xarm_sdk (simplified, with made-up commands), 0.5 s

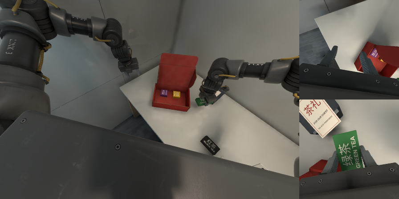R 536 -267 114, 11 -24 -97, -91 -42 0, 54. L 565 238 214, 21 -9 -97, 33 -93 16, 60. Base. Camera 116 16 705, 50 12 -86, 23 -97 0
right.set_servo_cartesian([536.5, -267.1, 114.3, 180.0, -15.1, -64.9])
right.set_gripper_position(418)
left.set_servo_cartesian([564.8, 237.6, 214.3, 170.7, -9.4, 21.3])
left.set_gripper_position(466)
base.move(0.0, 0.0, 0.0)

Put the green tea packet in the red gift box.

right.set_servo_cartesian([533.7, -141.8, 110.3, 179.8, -14.9, -81.6])
right.set_gripper_position(399)
left.set_servo_cartesian([564.6, 237.4, 214.0, 170.7, -9.4, 21.3])
base.move(-0.1, 0.0, 0.0)
